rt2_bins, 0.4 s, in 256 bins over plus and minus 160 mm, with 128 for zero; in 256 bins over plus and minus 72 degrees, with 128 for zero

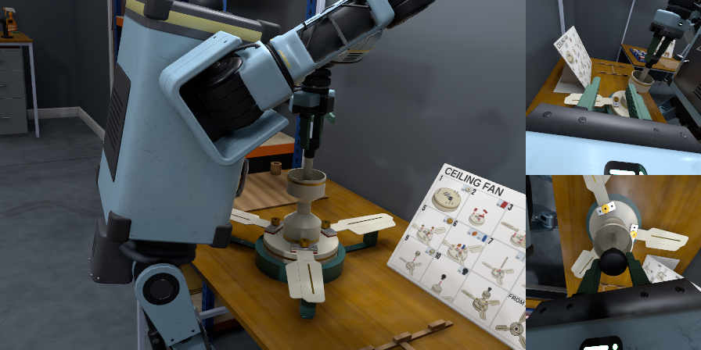R 289 -9 322, 0 -2 -100, 84 55 -1, 43. L 426 203 322, -1 -99 -17, -100 1 1, 44. Base. Camera -259 -1112 668, 34 88 -34, 94 -34 6

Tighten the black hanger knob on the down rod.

0 128 128 128 128 130 205 133 128 128 128 128 128 128 153 128 128 128
